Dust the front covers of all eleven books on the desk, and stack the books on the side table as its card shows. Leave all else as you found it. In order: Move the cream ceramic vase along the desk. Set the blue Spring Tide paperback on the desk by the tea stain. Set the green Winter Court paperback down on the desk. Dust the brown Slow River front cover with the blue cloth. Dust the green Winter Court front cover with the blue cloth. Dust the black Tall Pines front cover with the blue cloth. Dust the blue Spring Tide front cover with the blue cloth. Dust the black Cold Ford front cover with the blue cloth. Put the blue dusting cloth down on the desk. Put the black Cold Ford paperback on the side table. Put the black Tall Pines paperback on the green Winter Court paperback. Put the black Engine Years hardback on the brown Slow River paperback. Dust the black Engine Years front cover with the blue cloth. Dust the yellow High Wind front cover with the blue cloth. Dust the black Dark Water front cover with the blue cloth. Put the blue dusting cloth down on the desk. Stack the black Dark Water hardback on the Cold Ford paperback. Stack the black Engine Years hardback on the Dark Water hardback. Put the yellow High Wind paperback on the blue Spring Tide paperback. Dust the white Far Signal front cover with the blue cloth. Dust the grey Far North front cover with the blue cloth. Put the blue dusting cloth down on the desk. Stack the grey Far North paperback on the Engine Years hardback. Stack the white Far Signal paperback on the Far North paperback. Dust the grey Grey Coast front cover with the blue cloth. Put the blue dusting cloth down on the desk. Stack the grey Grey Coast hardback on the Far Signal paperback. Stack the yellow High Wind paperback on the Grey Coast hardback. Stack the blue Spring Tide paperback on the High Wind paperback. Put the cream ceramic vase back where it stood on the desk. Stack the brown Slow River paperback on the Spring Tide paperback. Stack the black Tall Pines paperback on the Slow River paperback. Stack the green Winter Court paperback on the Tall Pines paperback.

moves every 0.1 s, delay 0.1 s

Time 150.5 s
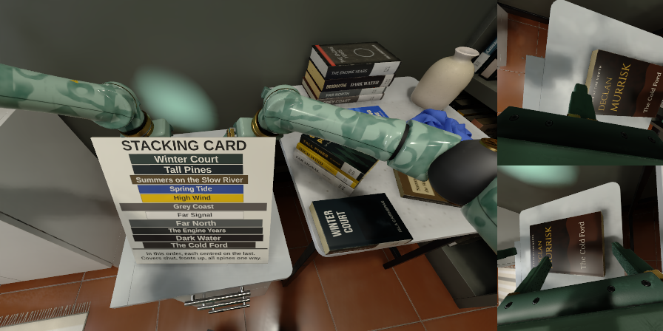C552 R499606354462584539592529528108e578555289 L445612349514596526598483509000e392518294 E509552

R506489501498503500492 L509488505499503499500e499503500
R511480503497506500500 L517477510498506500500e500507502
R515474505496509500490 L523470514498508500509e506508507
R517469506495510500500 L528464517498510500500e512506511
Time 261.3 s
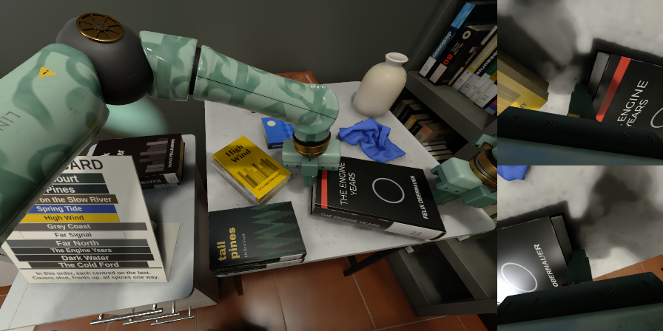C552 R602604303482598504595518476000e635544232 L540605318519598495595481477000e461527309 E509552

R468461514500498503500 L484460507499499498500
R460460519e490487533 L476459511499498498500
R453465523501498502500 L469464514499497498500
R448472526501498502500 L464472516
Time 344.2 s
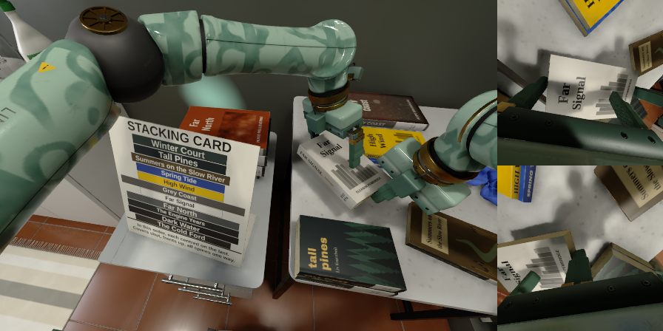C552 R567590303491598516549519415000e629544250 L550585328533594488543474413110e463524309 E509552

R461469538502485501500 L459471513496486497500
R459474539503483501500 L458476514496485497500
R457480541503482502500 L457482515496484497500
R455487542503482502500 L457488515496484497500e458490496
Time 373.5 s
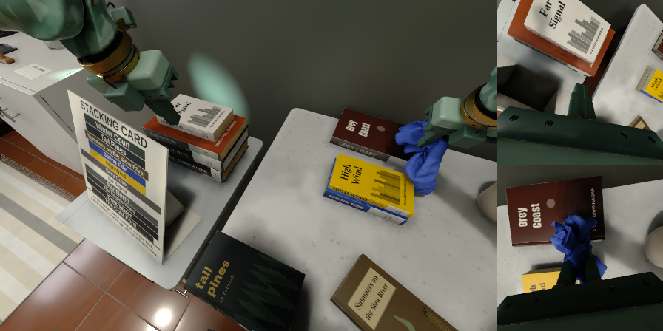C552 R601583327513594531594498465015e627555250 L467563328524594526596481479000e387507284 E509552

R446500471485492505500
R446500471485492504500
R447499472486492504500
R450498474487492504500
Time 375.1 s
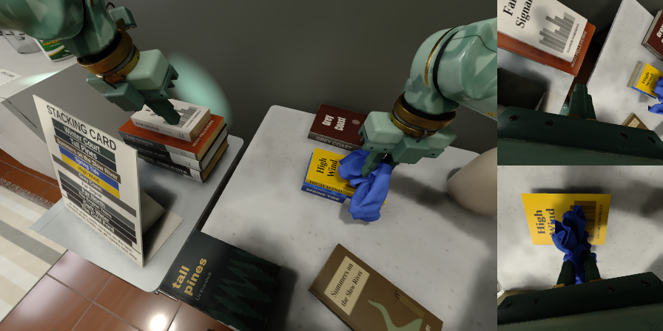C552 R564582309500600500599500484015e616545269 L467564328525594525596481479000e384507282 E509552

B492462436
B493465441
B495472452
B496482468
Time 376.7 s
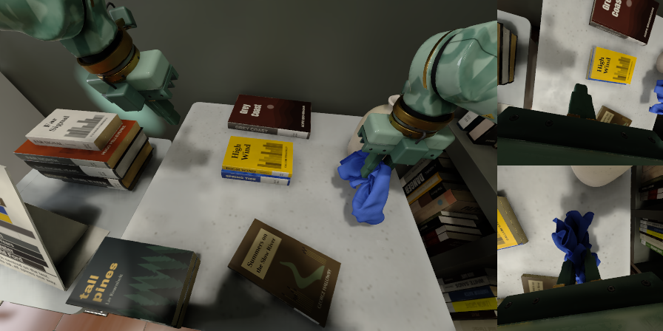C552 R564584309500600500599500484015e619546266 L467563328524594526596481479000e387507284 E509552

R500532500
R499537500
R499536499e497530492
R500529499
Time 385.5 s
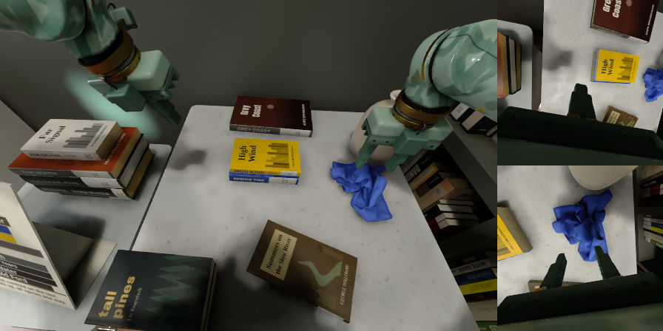C552 R569585316500600500599500484051e618548266 L467564328524594526596481479000e387507284 E509552

R499495506501500500500 L503495505500500500508
R498489514503500501494 L506489512500500499519
R496480526506499501500 L512481523501500499500
R494474536508499501492 L518474532501500499519
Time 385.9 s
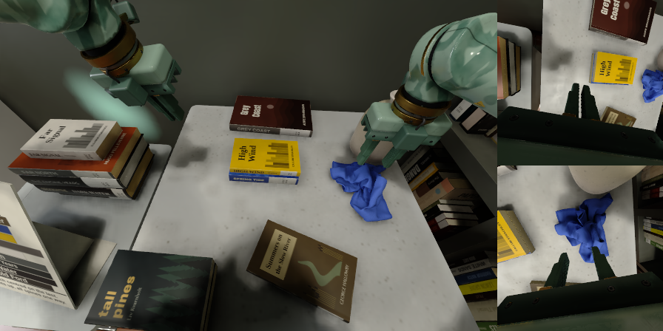C552 R568583318499600501599501484041e617547268 L469562330525593525596480479018e389506285 E509552

R493473544510499502500 L522473539501501498500
R493475549511499502492e476501520 L524477543501501497518
R492481551512499502500e472508521 L524483546502500497500
R491487553513499502491 L525488547502500498519
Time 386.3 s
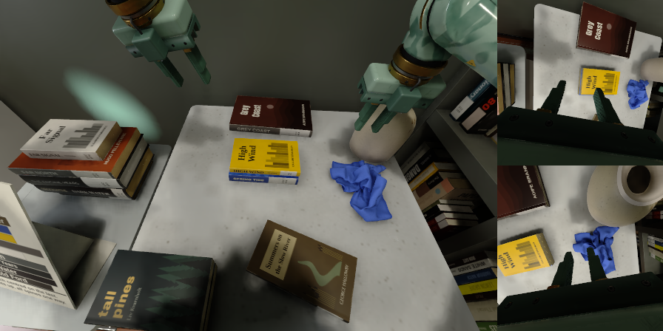C552 R566572336497599514599505486025e609544276 L477551346527593526595478478055e401502293 E509552

R491493555513499502500 L526494548502500498500
R491496555513498502493 L526497549502500497518
R491497555513498502500 L526499549503500497500
R492498554514499502491 L525502549503500498516
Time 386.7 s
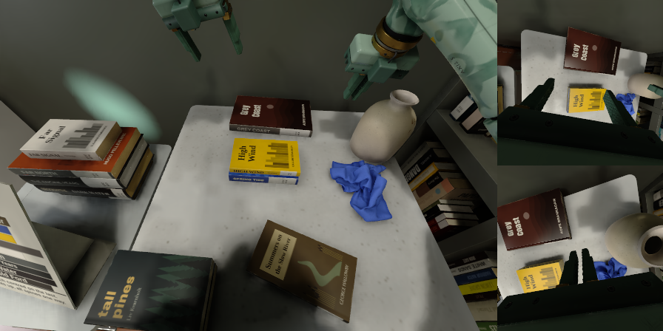C552 R562569358493595529599510490009e595548284 L489548366531591526594475477092e418504302 E509552

R493504551513499502500 L524511546503500498500
R494512545512499502500 L522523540502500498503
R495521532509499501500 L514538528e533527508
R497528517506500500500 L507548515502500499500e511525507
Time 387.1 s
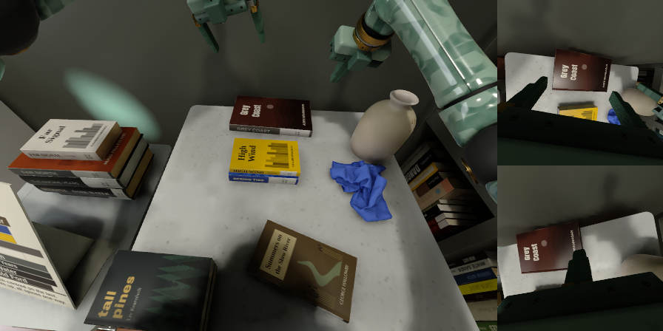C552 R560572379489590543599515493000e583547290 L499553384534590527593472476110e440514310 E509552

R498532507 L502553507e496524505
R499533502502500500500 L500555502
R500533500 L499554500
R501531499 L499550499
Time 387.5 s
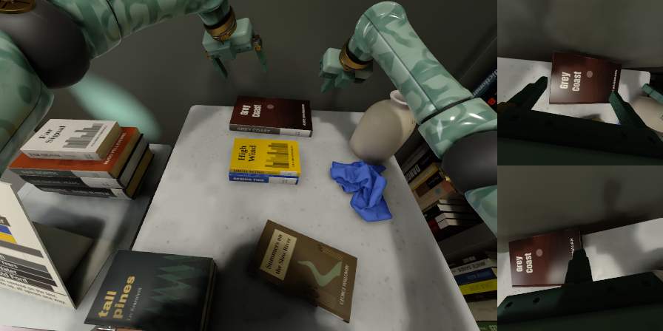C552 R559585384489588547599515494000e580553289 L501575389535589528593472476110e442524312 E509552

R500523499 L499537499
R500515499 L499524499
R500506499 L500511499
hold
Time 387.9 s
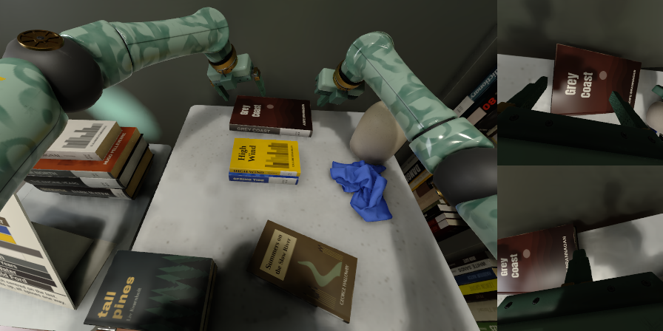C552 R559595384489587547599515494000e580558288 L501591389535589529593472476110e441533313 E509552

hold
hold
R500506498 L500505500
R501514497 L502511500
R502521496 L502518500500499501500
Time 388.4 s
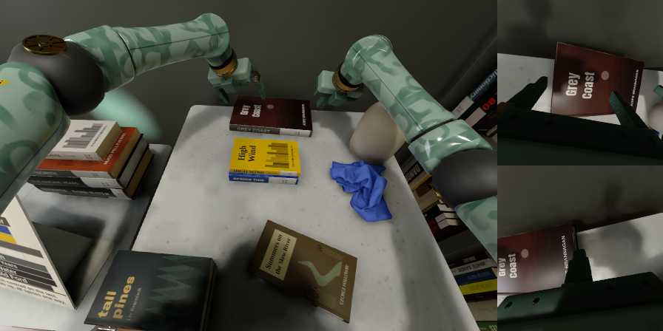C552 R559597384489587547599515494000e581559288 L501593389535589529593472476110e442534313 E509552

R501524497 L502521500
R500522498 L502521499
R498519499 L502519499
R494511500 L505511499
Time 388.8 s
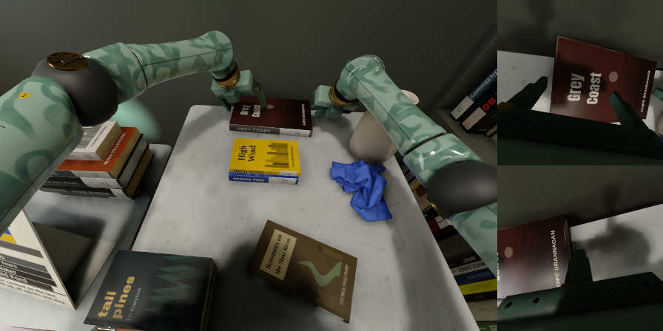C552 R559606382489587547599515494000e581563286 L502601389534590529593473477110e444539313 E509552

R490504500 L509504498
R488500501 L512500498e510498499
R489500501 L512500498e510498499
R488500501500499501500 L514500498
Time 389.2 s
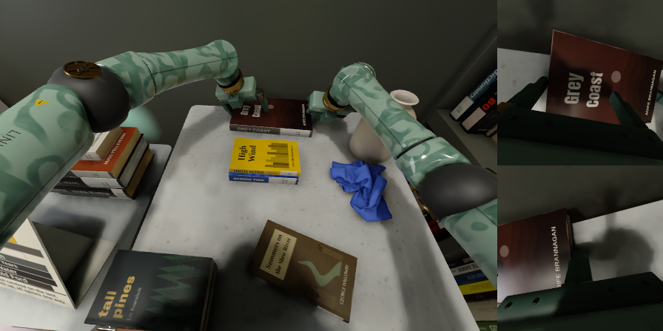C552 R557609383490587547599515494000e578564287 L505604389533590529594473477110e447541313 E509552

R485500501 L517499497
R484500501
hold
hold
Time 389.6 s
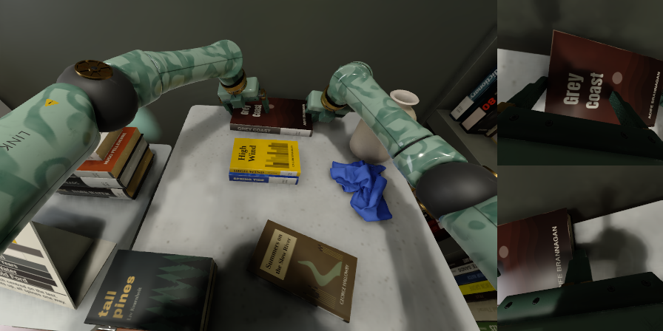C552 R557609383492588547599513493000e577564287 L505605389529591530595477478110e450541312 E509552

R486496499 L515494494
R487492497 L514490492
R487487490 L512485487
R487483484 L510482481
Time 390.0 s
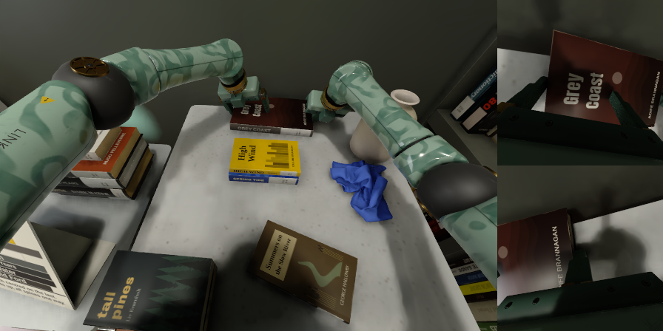C552 R557609382493588547599512492000e578564286 L505604388529591530595477478110e449539312 E509552

R487485484 L510484480
R488488488 L510488484
R488492493 L510492489
hold
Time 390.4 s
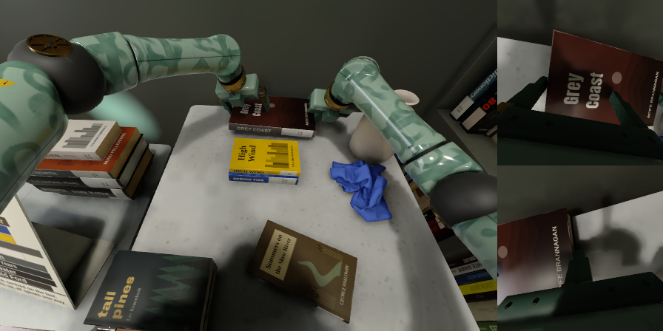C552 R556604377492588547599512493000e584567284 L504599383530590530595476478110e441533313 E509552

R488496499 L511496495
hold
hold
Le499506500
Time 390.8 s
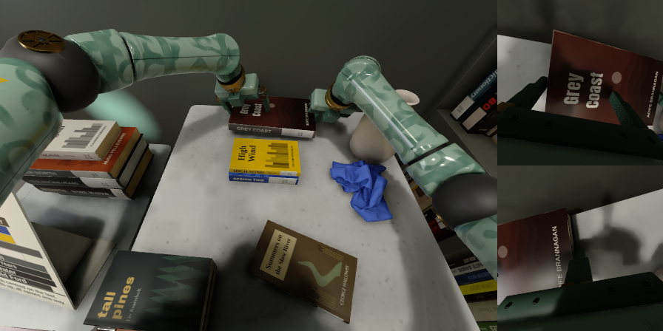C552 R556604376492588547599513493000e584567283 L504599382530591530595476478110e440532313 E509552

Le497514500
Le496519500
Le497521500
Le498522499
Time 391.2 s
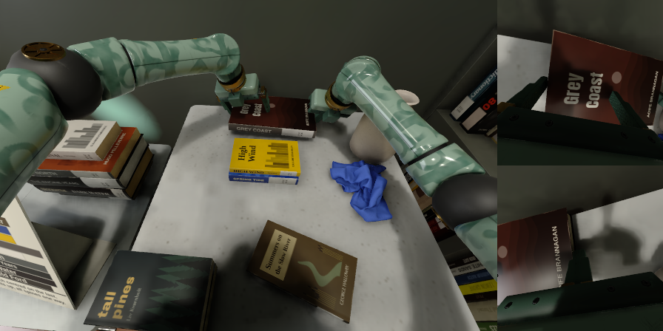C552 R556604376492588547599513493000e584567283 L504599382530591530595476478110e439536313 E509552

Le499522498
R488495499 Le500520498
L511497496
hold
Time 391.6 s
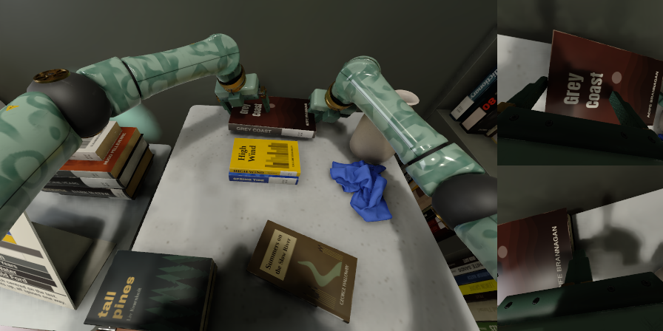C552 R556604376492588547599513493000e584567283 L504599382530591530595476478110e438544312 E509552

hold
hold
R487488499 L510487495
R484478497 L508477494
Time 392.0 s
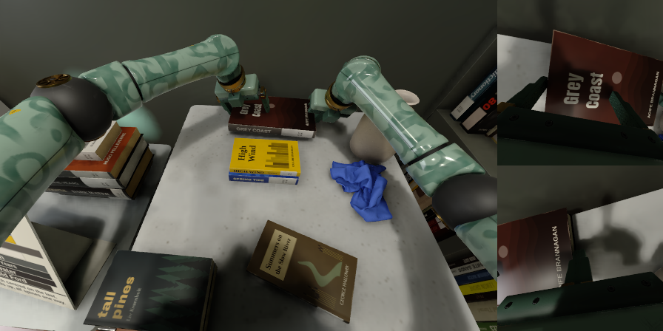C552 R556604376492588547599513493000e584567283 L504599382530591530595476478110e438545312 E509552

R481462495501499503500e501486505 L504461493500503495500
R478450492e500480507 L501450491
R476443492501499504500e498477509 L500442491500504496500
R475442491501499504500e495476509 L499441490
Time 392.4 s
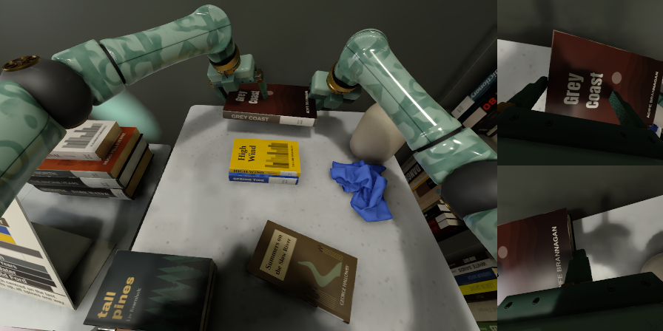C552 R553589374493588547599512491000e585562285 L501584381531590530594476477110e434539312 E509552

R475444491501499503500 L499443490499504496500
R473447489501499503500 L496447489499504495500
R465460484501500504500 L487460486499505495500
R455474479501501504500 L477474483499506495500
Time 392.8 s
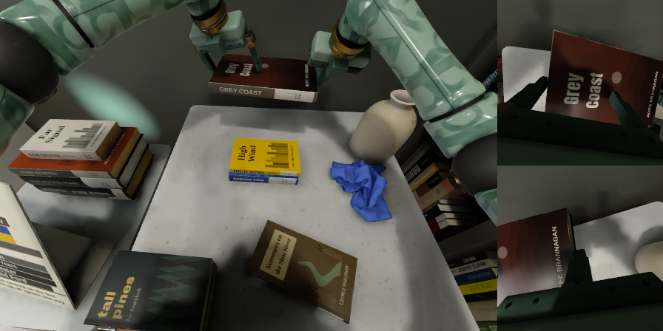C552 R547568371494588547599513488000e583551289 L495563379531590529594476474110e429529312 E509552

R447487476501502503500 L469486481499507495500
R446493474501502503500 L468492480499507496500
R455496478500502504500 L476495483499506496500
R467496484 L488496487499505496500
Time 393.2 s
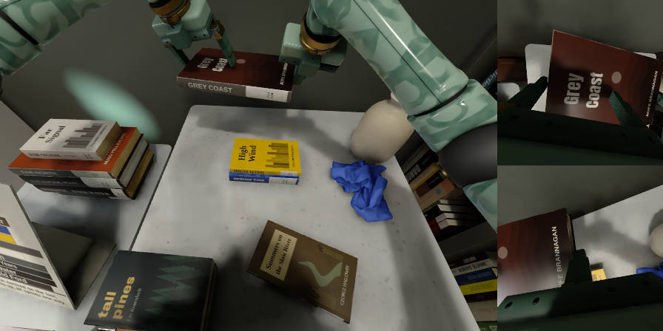C552 R530564362497588548598513482000e578549290 L479559373533590527592476469110e414528308 E509552

R480497491500499503500 L499497491
hold
hold
R491497498
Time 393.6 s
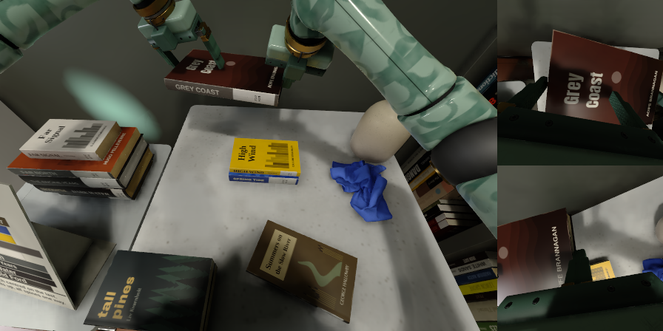C552 R525564360498588548597513480000e575548291 L475559371534590526591475467110e408528305 E509552

L510496496
B500501501
B500502504
L510496495500502496500 B500503507
B500504509
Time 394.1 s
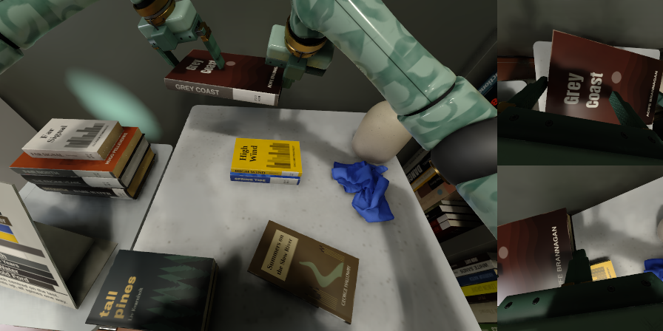C552 R525564360498588548597513480000e575548291 L474559371534591526591475467110e408528306 E509552

B500505511
B500506514
B500507516
B500507517
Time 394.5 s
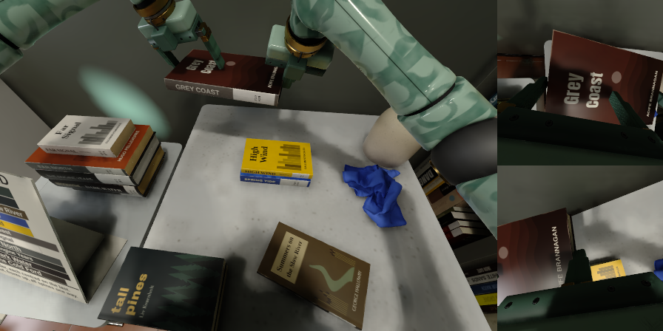C552 R525564360498588548597513480000e576548291 L475559371534591526591476467110e409528306 E509552

B500507517
B501508517
B501508517
L509496496 B500507516
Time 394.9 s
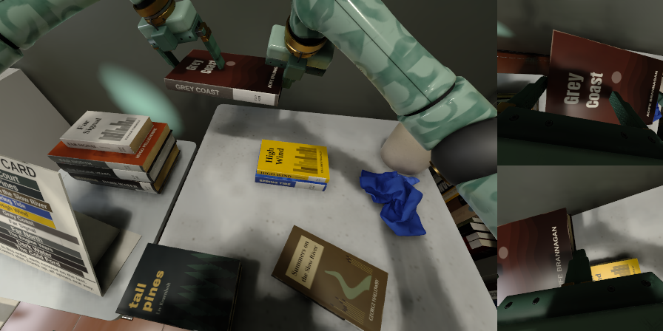C552 R525564360498588548597513480000e576548291 L475559371534590526591476467110e409528306 E509552

B500506514
B500506513
B500505511
B500504508
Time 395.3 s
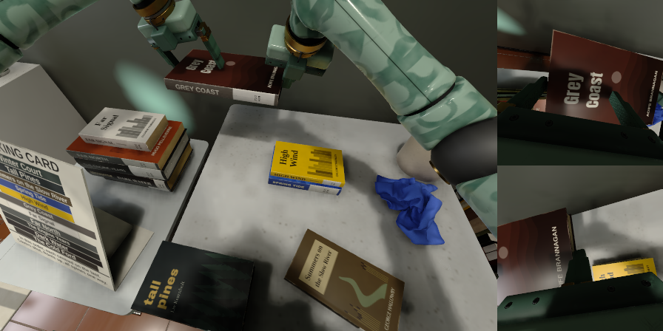C552 R525564360498588548597513480000e575548291 L474559371534590526591475467110e409528306 E509552

B500502505
hold
B500501502
B500502504
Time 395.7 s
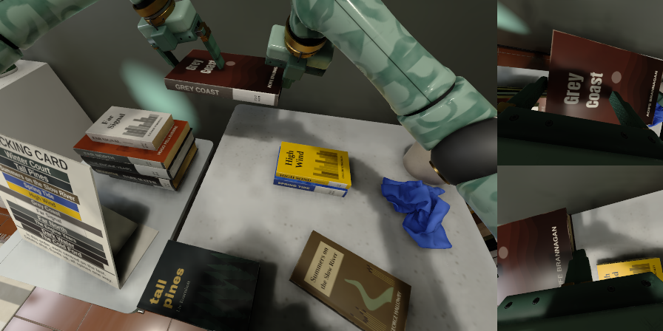C552 R525564360498588548597513480000e575548291 L474559371534590526591475467110e408528305 E509552

B500503506
B500504509
B500505511
B500505513
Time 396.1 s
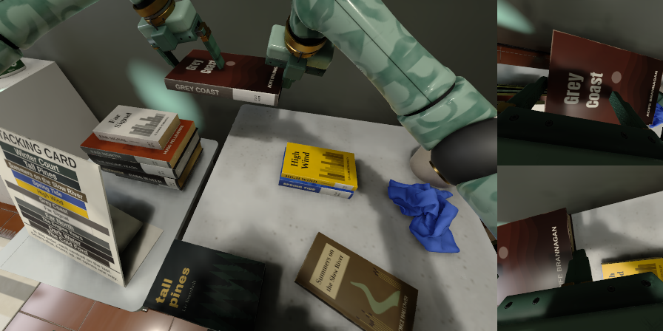C552 R525564360498588548597513480000e575548291 L474559371534590526591475467110e408528306 E509552

B500506515
B500507516
B501508517
B501508518
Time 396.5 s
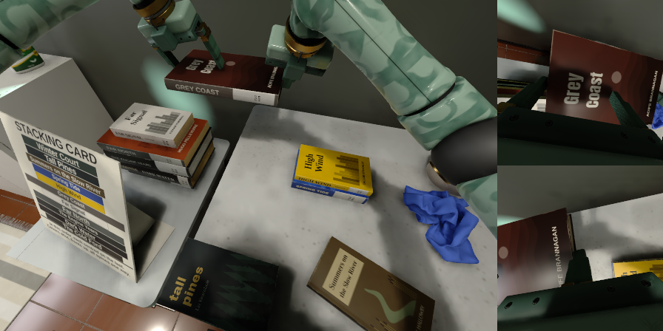C552 R525564360498588548597513480000e576548291 L474559371534590526591475467110e409528306 E509552

B500507517
B500507516
B500507515
B500506513
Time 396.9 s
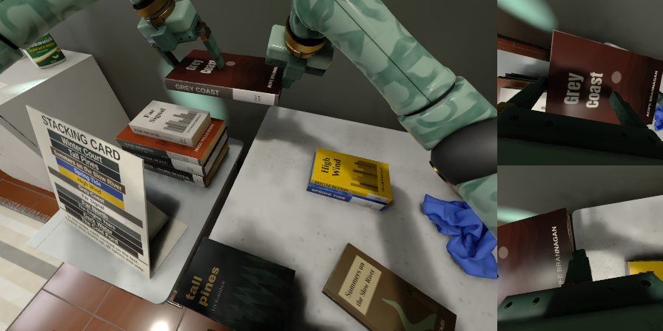C552 R525564360498588548597513480000e576548291 L474559371534590526591475467110e409529306 E509552

B500505511
B500504509
B500502506
hold
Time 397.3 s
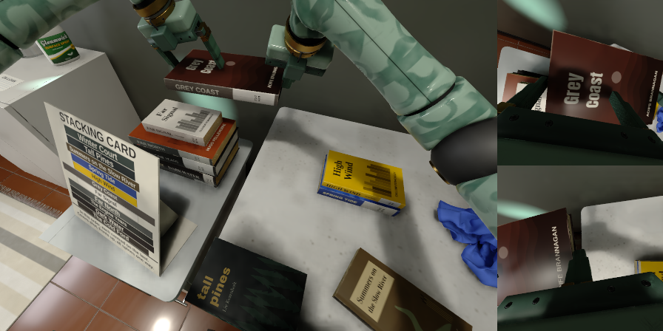C552 R525564360498588548597513480000e575548291 L474559371534590526591475467110e408528306 E509552

B500501502
B500502503
hold
hold
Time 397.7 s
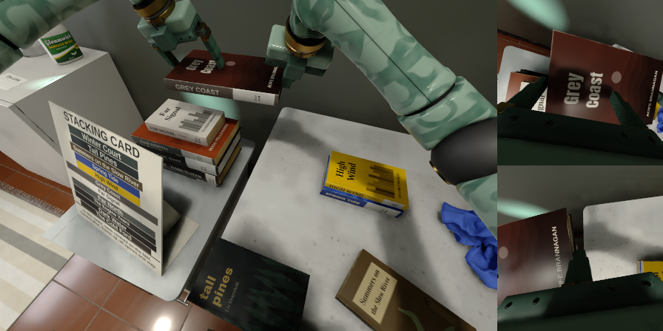C552 R525564360498588548597513480000e575548291 L474559371534590526591475467110e408528305 E509552

hold
hold
hold
hold
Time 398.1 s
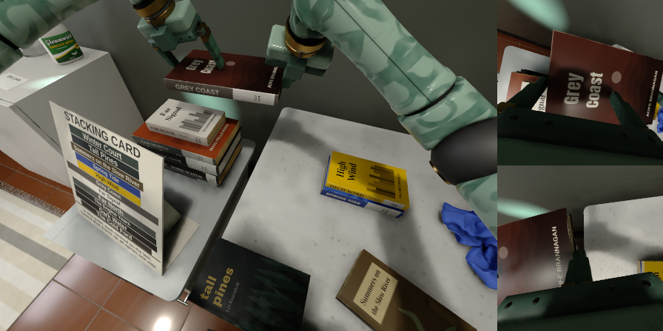C552 R525564360498588548597513480000e575548291 L474559371534590526591475467110e408528305 E509552

hold
R484499494501498503500 L504498493500503496500
R476503489501499503500 L495502490500504496500
R463508481501501503500 L482507485499505496500
R453511476501502503500 L472511482499506496500
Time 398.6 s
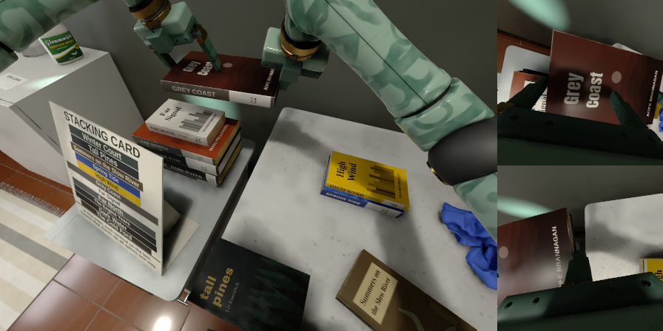C552 R522565359498588548597513480000e574548291 L472560370534590526591476465110e405529304 E509552

R447514472501503503500 L465513480499507496500
R446515472500503503500 L464514479499507496500
R451515474500503503500 L469514481499507497500
R459516478501502503500 L475515483499506497500
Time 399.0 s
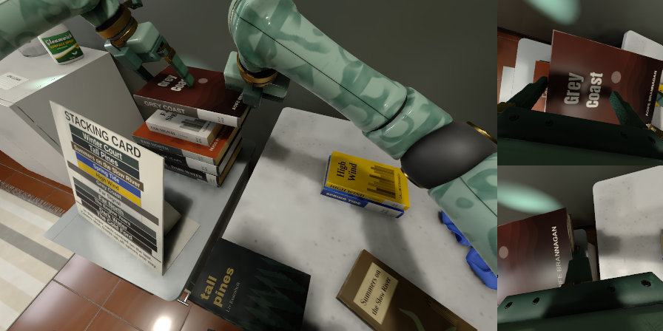C552 R505572349501588548595513473000e564550292 L455567364537590523588475459110e392535296 E509552

R472517485501501502500 L487516488499504497500
R483516491 L498516492
R491509496 L505509495
L508502496
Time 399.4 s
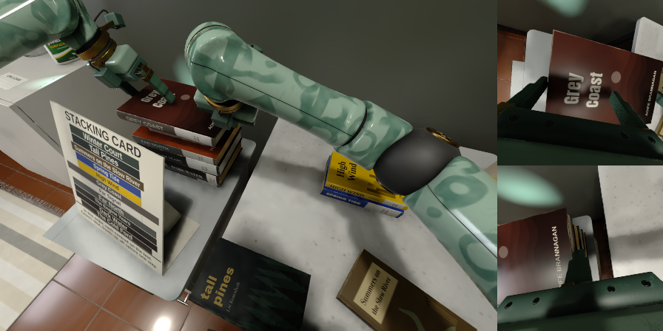C552 R495580344504588548594513469000e557553292 L445575361537590521586475456110e385539290 E509552

L508497496500502497500
hold
hold
hold
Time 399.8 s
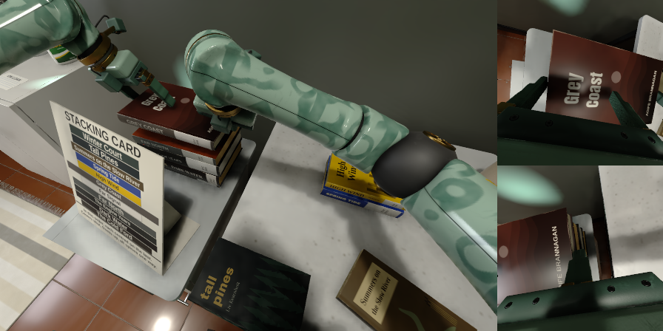C552 R494581343503588548594513469000e557554292 L445576361537590521586475455110e385539289 E509552

R495499499 L509499497
R495501499 L508501497
R495502499 L508503496
R495502498 L508502496
R495502498 L508502496
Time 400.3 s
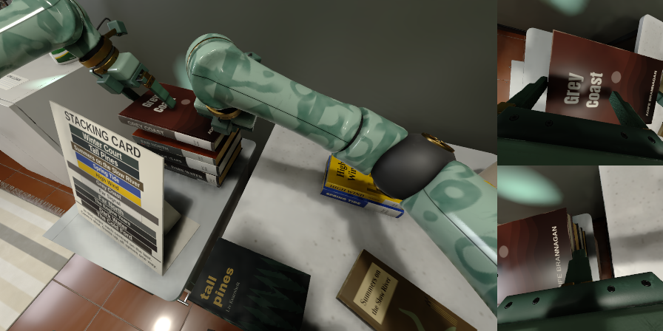C552 R494582343503588548594513469000e557554291 L445577361537590521586475455110e384540289 E509552

R500499499500500500500 L500499499500500500500
hold
hold
hold
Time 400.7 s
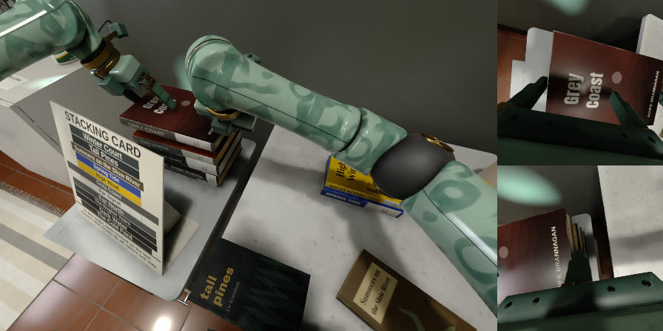C552 R494582343504588548594513469000e556554292 L445578361536591522586476456110e384540289 E509552

hold
hold
R503499498 L498499500
R506499497 L495499501
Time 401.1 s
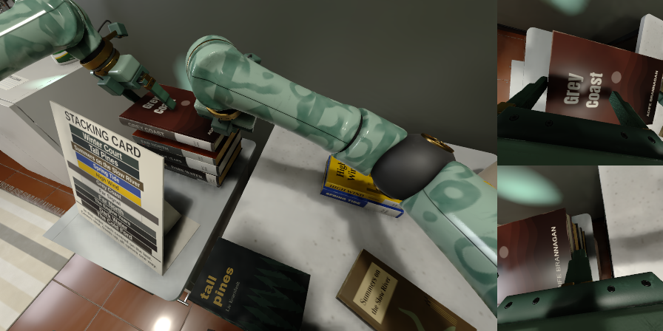C552 R494582343504588548594513469000e557555292 L445578361537590521586475455110e384540289 E509552

R509499496 L492499502
R509499496 L491499503
R506500497 L493499502
hold
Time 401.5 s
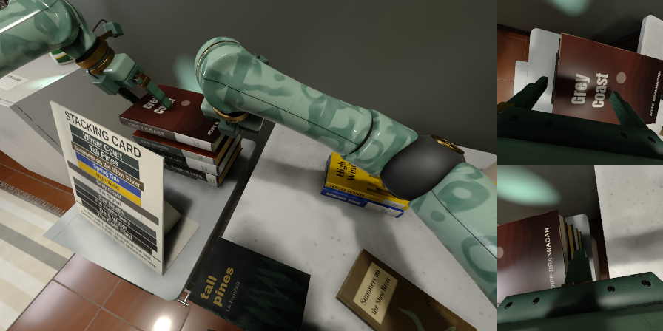C552 R498582342503587548594514469000e560555292 L442578362538590521586475455110e384540289 E509552

R501499499
hold
R500498500 L500498499
R500494500 L500494499
